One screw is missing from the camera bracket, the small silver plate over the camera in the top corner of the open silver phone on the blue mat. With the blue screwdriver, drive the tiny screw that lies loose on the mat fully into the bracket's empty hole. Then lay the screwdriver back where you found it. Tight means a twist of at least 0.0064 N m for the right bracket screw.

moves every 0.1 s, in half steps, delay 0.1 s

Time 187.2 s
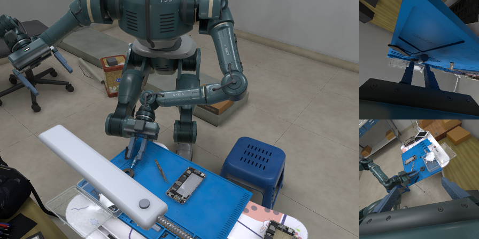C538 R408611438568560457434525429110e357623520 L466668415482549415598500480026e549625459

L501436502519500495500
L501442504523500494500
L501456504522500496500
L501470502516500498500
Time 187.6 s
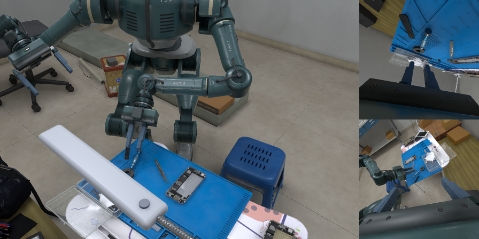C538 R408611438568560457434525429110e357623520 L466657415484559421598500480026e550618455

L500484500508500498500
hold
L500500500
hold
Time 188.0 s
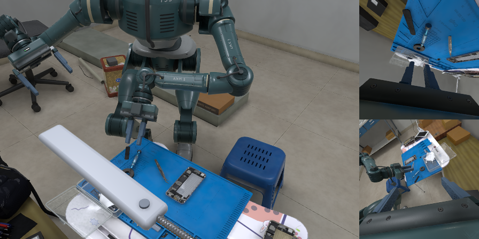C538 R408611438568560457434525429110e357623520 L467653415485565425598500480026e550615453

hold
hold
hold
hold
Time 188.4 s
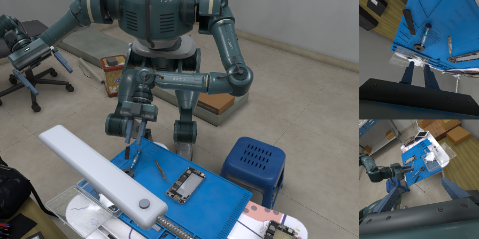C538 R408611438568560457434525429110e357623520 L467653416485565425598500480026e550615453

hold
hold
hold
hold
